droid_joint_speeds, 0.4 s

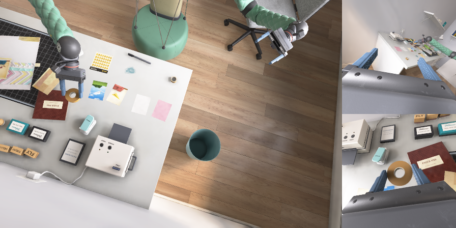R joints 74 34 -74 87 42 -61 -131, 1023 -119 833, 73 13 -68, 17 -98 0, 67. L joints -9 41 49 112 -68 70 -34, 567 667 954, 78 -62 -7, -60 -78 19, 110. Torso joints 513. Camera 1233 336 1730, -29 0 -96, -30 95 9

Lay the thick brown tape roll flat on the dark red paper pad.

[-0.03, 0.01, 0.02, -0.34, -0.05, 0.10, 0.02, 0.44, 0.00, 0.00, 0.00, 0.00, 0.00, 0.00, 0.00, 0.00, 0.000]
